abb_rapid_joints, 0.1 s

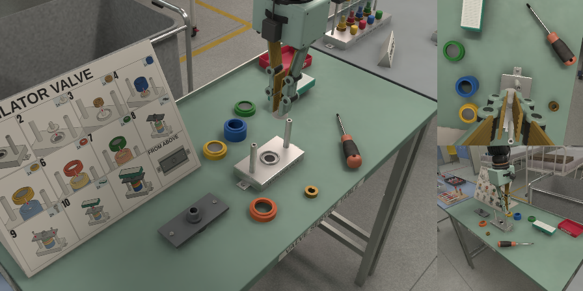R joints -26 47 79 0 54 116, 853 395 151, 0 0 -100, -100 1 0, 10. Torso joints 156. Camera 379 1066 736, 53 -54 -66, -71 -70 0
MoveAbsJ [-25.7,47.3,79.0,-0.2,53.9,116.5], vmax, fine, tool0;
g_MoveTo 10.2;
Set_torso [156.5];

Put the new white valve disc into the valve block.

MoveAbsJ [-27.6,49.4,79.4,0.1,51.3,118.2], vmax, fine, tool0;
g_MoveTo 0.0;
